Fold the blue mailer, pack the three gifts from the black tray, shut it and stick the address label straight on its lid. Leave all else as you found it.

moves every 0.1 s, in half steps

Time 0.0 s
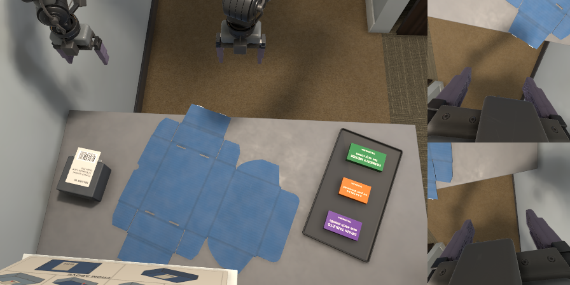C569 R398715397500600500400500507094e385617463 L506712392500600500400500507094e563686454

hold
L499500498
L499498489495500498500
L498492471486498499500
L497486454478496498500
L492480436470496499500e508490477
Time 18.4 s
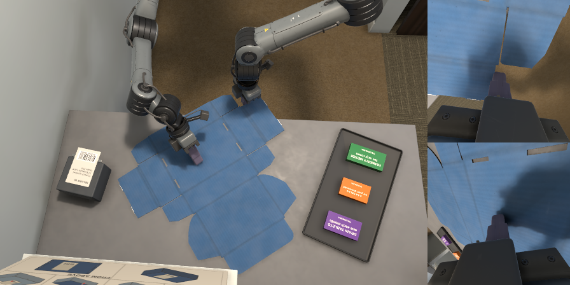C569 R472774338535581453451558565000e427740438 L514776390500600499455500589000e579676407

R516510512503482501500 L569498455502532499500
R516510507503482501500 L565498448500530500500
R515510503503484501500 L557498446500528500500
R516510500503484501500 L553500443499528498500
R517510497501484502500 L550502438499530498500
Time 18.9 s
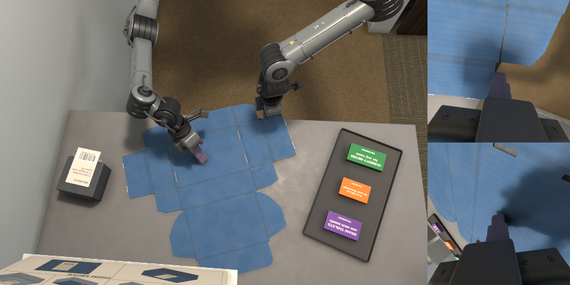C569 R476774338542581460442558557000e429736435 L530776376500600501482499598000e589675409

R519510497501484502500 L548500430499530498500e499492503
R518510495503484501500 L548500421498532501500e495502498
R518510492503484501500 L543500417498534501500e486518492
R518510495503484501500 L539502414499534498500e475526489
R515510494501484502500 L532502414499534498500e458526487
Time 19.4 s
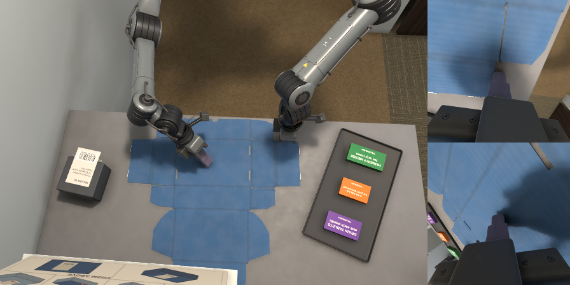C569 R481774336547582466434558548000e433728431 L543776354500600501513499599000e586678408

R513510495501484502500 L524502416500532500500e447530486
R511510496502488499500 L518502421498530501500e435538486
R511510499503490501500 L513502433497528499500e431536490
R507510501501492502500 L508502445497522499500e431536495
R505510502500494500500 L504502461497514499500e445536496
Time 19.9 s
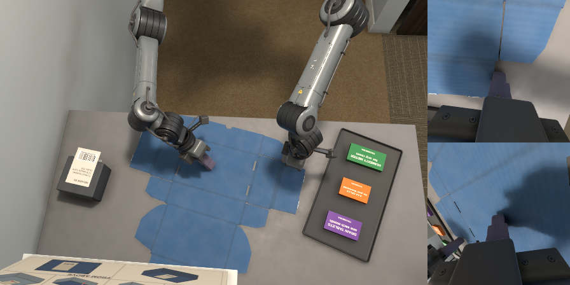C569 R483774333550582471429558541000e439718427 L547776335500600501538499592000e569687405

R505510504 L502500478497510499500e465528499
L503502498e497508502
L508498510
L510486517
L506476524
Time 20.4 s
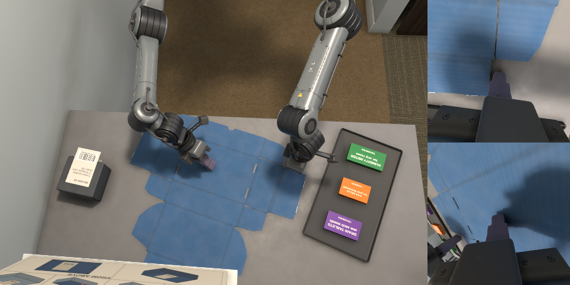C569 R483775333550581471429558540000e439717426 L548776333500600500543500590000e569688405

L479476541
L451482559e536460507
L437486567
L438488569
L439492568
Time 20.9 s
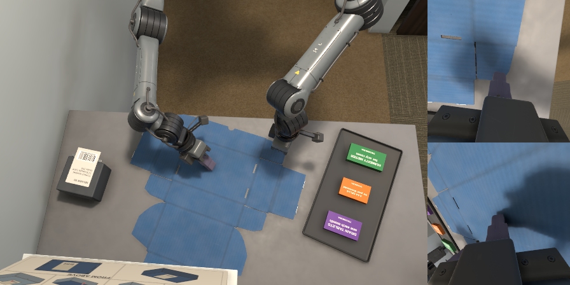C569 R483775333550581471429558540000e439717426 L536770348500600499542501591000e579679406

L438496569
L438498569
L440498565
L446500560e482490501
L455500550e479482503
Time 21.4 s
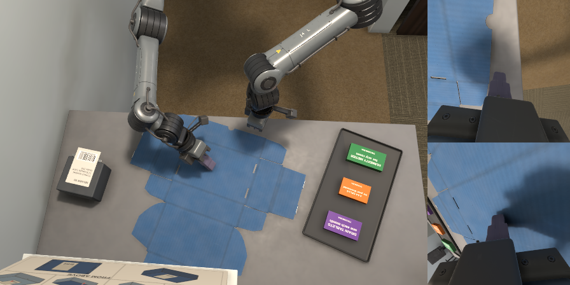C569 R483775333550581471429558540000e439717426 L520769366500600499542501591000e577677407

L468500536e483486503
L480500525e489492501
L490500515e494494501
Le498496501
hold
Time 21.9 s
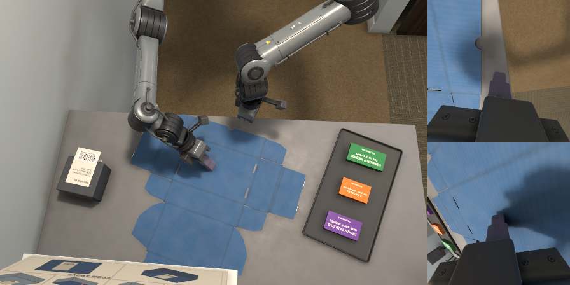C569 R483775333550581471429558540000e439717426 L514769371500600499542500591000e574675407

hold
hold
hold
L502502503
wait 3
R502500503 L476502506500496500500
R494490501 L451504511500494500500
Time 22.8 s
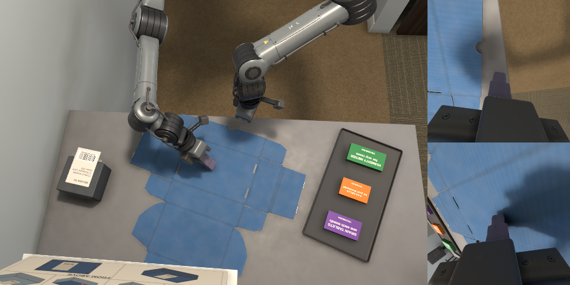C569 R483774334550582472429558540000e440717426 L511769372500600500541500591000e573675407

R460486502 L436506513503492501500
R425486500 L437506510501492502500
R419496502501502502500 L445504508500494500500
R436508504 L456502506500494500500
R468520504 L469502506
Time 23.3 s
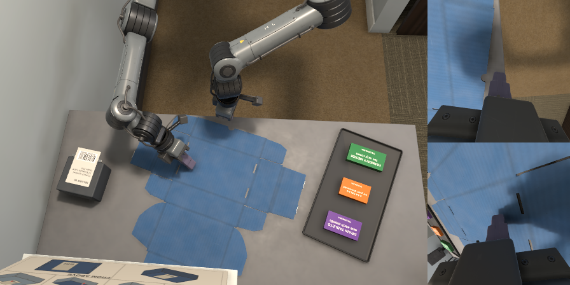C569 R466774334549582472429557541000e433714427 L496770375500600500535500594000e560678407

R491522500 L481506503500498500500
R502518499 L490520499
R501520502 L497534495
L499532494
L500520496
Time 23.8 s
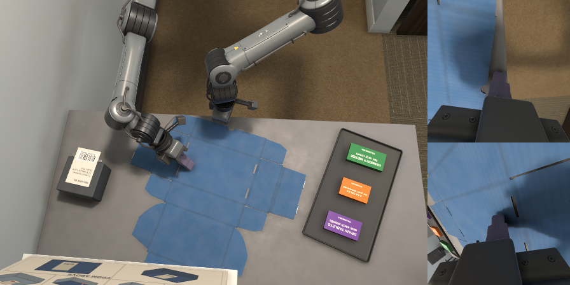C569 R466775334550582471429558540000e433714427 L494776374500600501535499594000e556682407

L498508492
L496504489
L495504487
L495502487
L497496490
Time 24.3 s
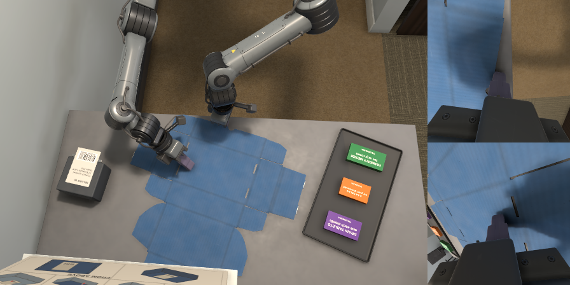C569 R466775334550582471429558540000e433714427 L493776372500600501534499594000e553683407

L499490494e499488503
R502518503 L499478494
L496470493
L496466489
L494464485
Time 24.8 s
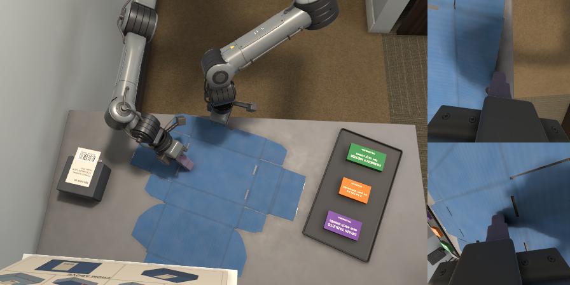C569 R466775333550581471429558540000e433714427 L493772370500600501535499594000e552680408

L491464480
L491470484
L504492511
L514514533
L514536533
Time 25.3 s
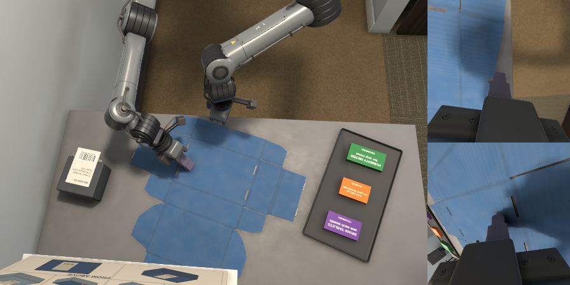C569 R466775333550582471429558540000e433714427 L493767370500600500535500594000e553678408

L508548523
L503540514
L502522503
L499510494
L496500489
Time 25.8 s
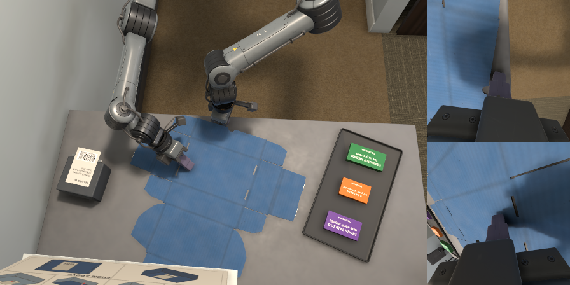C569 R466775333550582471429558540000e433714427 L493775372500600500535500594000e555682407

L496486489
L496474489
L495470487
L495470487
L494470481
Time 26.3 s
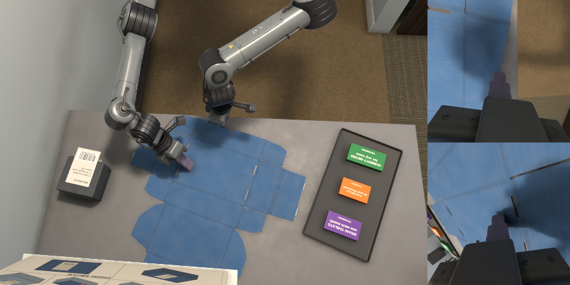C569 R466775333550582471429558540000e433714427 L492769368500600500535500594000e551679408

L492470473
L487474464495500507500
L483482457489500517500e524488498
L485492451483502528500e559498488
L484500450478502535500e583514481
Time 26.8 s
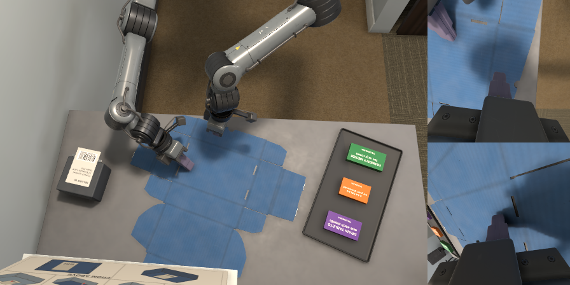C569 R466775333550582471429558540000e433714427 L487763356484598491534514593000e553678408

L484510454479504537500e584522483
L485516460480506534500e570530486
L487520468486504524500
L492520477492502514500
L493514488
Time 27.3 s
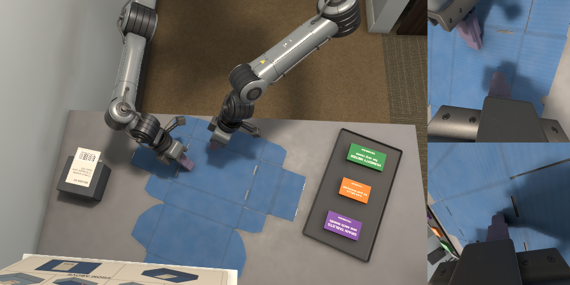C569 R466775333550582471429558540000e433714427 L484767346463591479532533589000e567684405

L499506498500500500500
L507480517508498486500
L517456531517496472540
L538450536518496470540
L563458531518496470540
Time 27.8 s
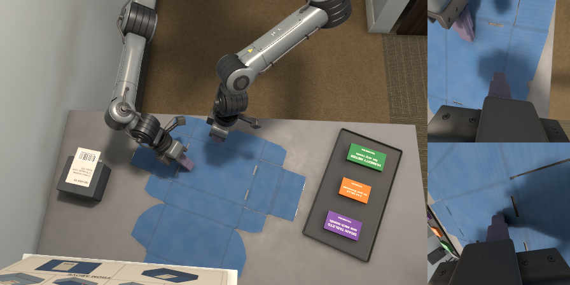C569 R466775333550581471429558540000e433714427 L490758351480597488535518592000e560678407

L585476513520496466540
L583488497522496465540
L553492496515498478540
L519496501507498492540
L506502503503498496540
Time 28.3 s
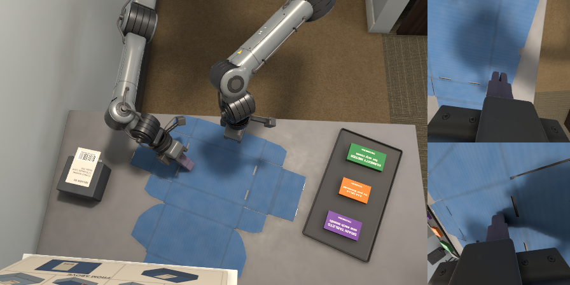C569 R466775333550582471429558540000e433714427 L503755351499600500534500594009e549675410

L500502504501500497540
L502502503500500500540
L503502501500500500500
hold
L500502504
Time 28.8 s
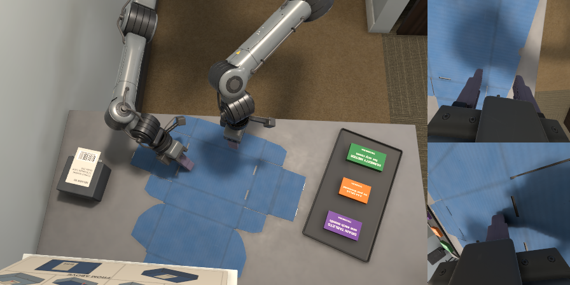C569 R466775333550582471429558540000e433714427 L503755351500600501534500594056e548675410

hold
hold
L490512528500500500460
L479522553500502500460
L475524562500502500460e530488497
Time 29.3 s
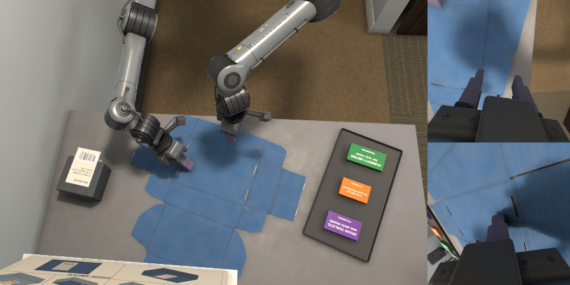C569 R466775333550582471429558540000e433714427 L500758358500600500535500594045e552675409

L476524559500500500460e519482501
L477526561500500500462e516488500
L477526558
L484532545
L493536529
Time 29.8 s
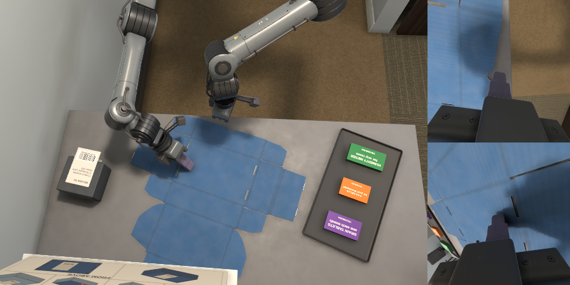C569 R466775333550582471429558540000e433714427 L494766371500600500535500594000e555673409

L499532519
L501524513
L499526503
L497534495
L498532497
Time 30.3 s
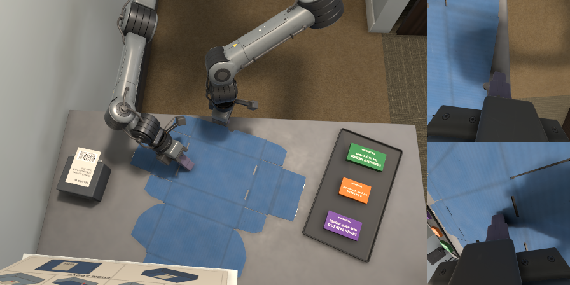C569 R466775333550582471429558540000e433714427 L494774372500600500535500594000e555678408

L499522498
L498510492
L495500487
L495488487
L496476484
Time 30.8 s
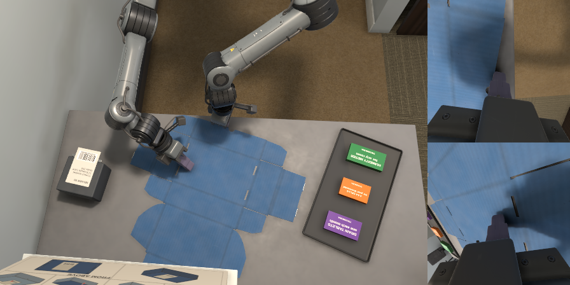C569 R466775333550581470429558540000e433714427 L493774370501600501535499594000e552680408

R504518507503500501500 L493466479
L488462475
L485462474
L484462468496500505500
L485470460491500509500
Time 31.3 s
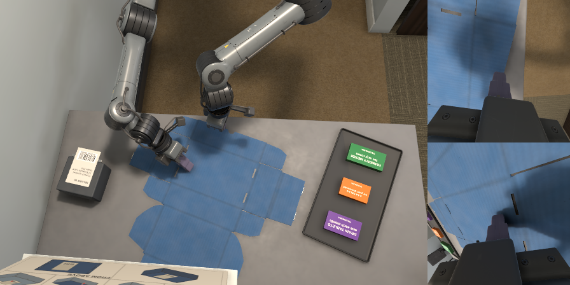C569 R465775333550581470429558540000e432714427 L490765363499600499535501594000e547677410

L486480458489502517500
L484490454483502528500
L483500452478504535500
L485510456477504538500
L487514459480504534500
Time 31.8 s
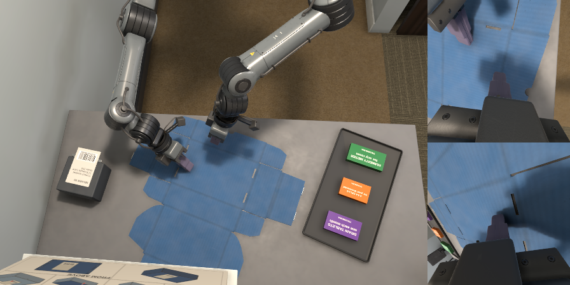C569 R465775333550581470429558540000e432714427 L486763350474595484534524591000e561679406

L490520469488504523500
L491520480492504514500
L494516490
L500506500500500500500
L508480518508498486500
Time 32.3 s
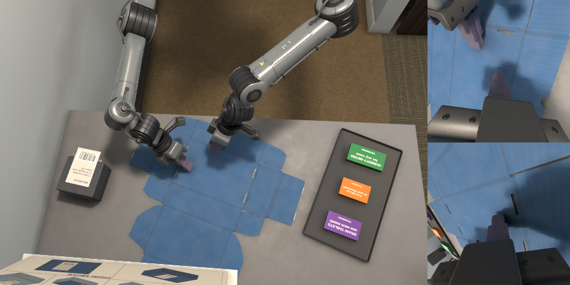C569 R465775333550581470429558540000e432714427 L484766345464591480533533588000e566685405

L517458534517496472540
L541452537519496469540
L566460532519496469540
L587476513520496466540
L586488498522496465540
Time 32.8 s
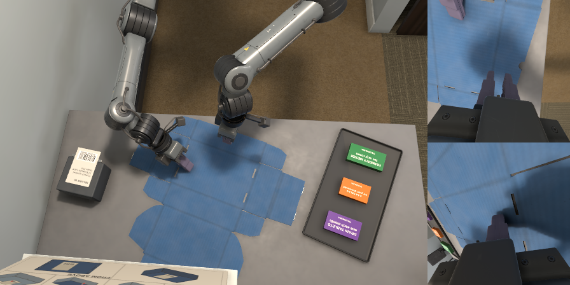C569 R465775333550581470429558540000e432714427 L499756350493600495536507593025e555674409

L551492497514496476538
L517496502
hold
hold
hold
hold
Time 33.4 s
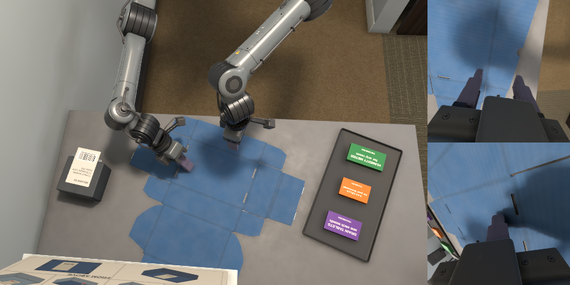C569 R465775333550581470429558540000e432714427 L503755350500600499535501594055e547675411

hold
hold
L503502505
L504504507
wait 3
R506522510 L490512528502500499460
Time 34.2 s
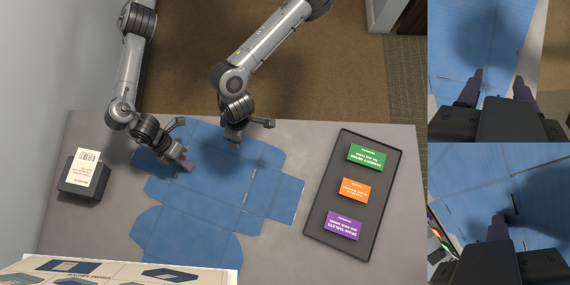C569 R465775333550581470429558540000e432714427 L503755350500600499535501594055e548675410

L479522553502502499460e526490497
R506524510 L476526564500502500460e529490495
R506526510 L477526561e525498495
L477528561503502501500e516504496
L477530558503502501460
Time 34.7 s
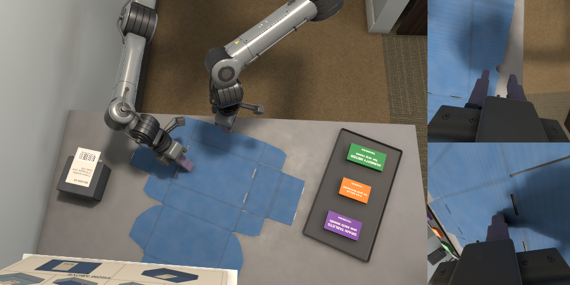C569 R465775333550581470429558540000e433714427 L497761363500600499536500593034e554674409

L487534542500502500473
L496540525
R506526510 L501534513
L500526509
L500530504
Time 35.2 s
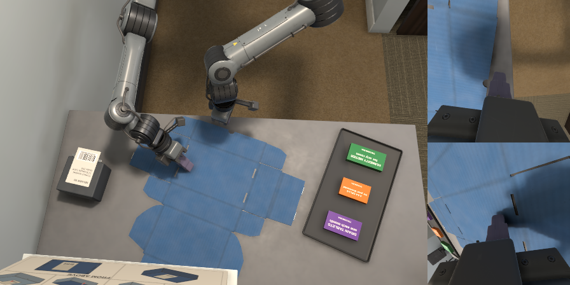C569 R465775333550581470429558540000e433713426 L494770371500600500537500593000e555678408

L500536500
L502530499
L502518499
L499510498
L498504497
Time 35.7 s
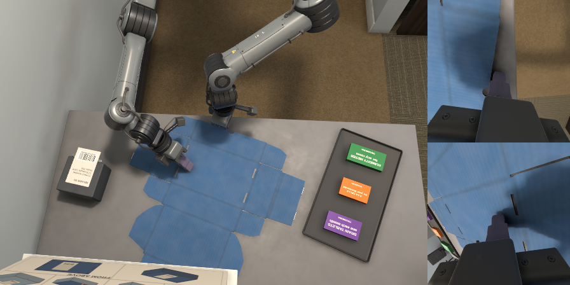C569 R465775333550581470429558540000e433713426 L494776370500600500537500593000e553682407

L498502492
L498500492
L499494494
L499486494
L497478490
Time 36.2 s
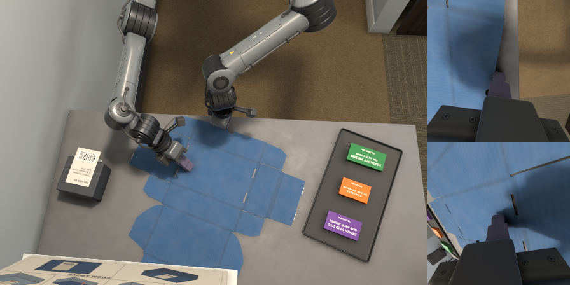C569 R465775333550581470429558540000e433713426 L493776369500600501537499593000e551682408

L496474489
L493472483498500501500
L492472482
L493480483
hold
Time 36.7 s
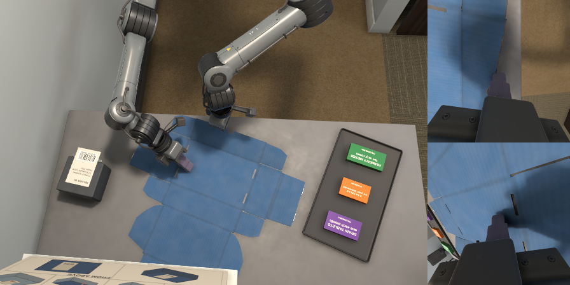C569 R465775332550581469430558540000e433713427 L492770366501600502537498593000e548679409

hold
L496498493
L495496491
L494488485
L493480479497500502500
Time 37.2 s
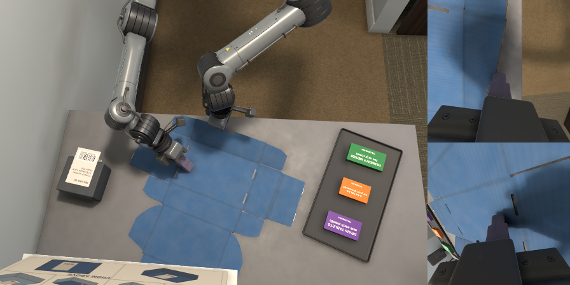C569 R465775332550581469430558540000e433714427 L492768365501600502537498593000e547679409

L489476472
R506526515 L486478467
L486484462492500511500
L484494459486500519500
L483506452482502529500
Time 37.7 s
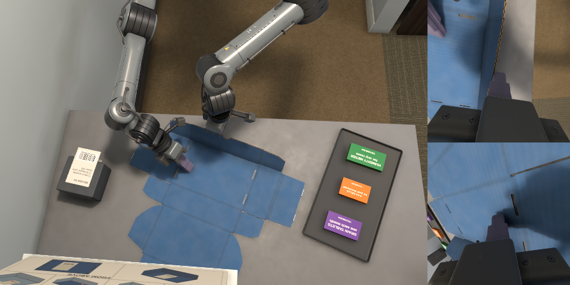C569 R465775332550581469430559540000e432714427 L489762357494600497537505593000e547678410

L480508452479504537500
L483510452477504538500
L483518457480504534500e567524486
L486522467486504524500
L492524477492502514500
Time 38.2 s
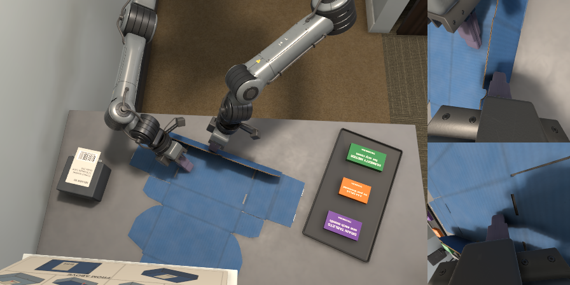C569 R465775332550581470430559540000e432714427 L484765345465592482536531588000e564683405

L495518487
L500508500500500500500
L507484517508500486500
L518460533516498471540
L542450534517496468540
